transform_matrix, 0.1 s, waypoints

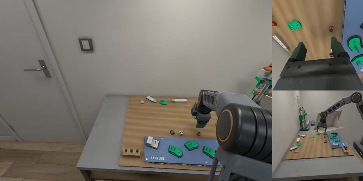R 527 -143 99, 21 -10 -97, -98 4 -22, 75. Base. Camera 28 173 622, 82 6 -57, 7 -100 0
matrix: -0.061 -0.976 0.210 0.527 -0.994 0.041 -0.101 -0.143 0.090 -0.215 -0.972 0.099; gripper: 0.075
base: 0.000 0.000 0.000

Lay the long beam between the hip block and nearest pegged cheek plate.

matrix: 0.217 -0.920 0.325 0.633 -0.911 -0.310 -0.270 -0.128 0.350 -0.238 -0.906 0.098; gripper: 0.091
base: 0.000 0.000 0.001
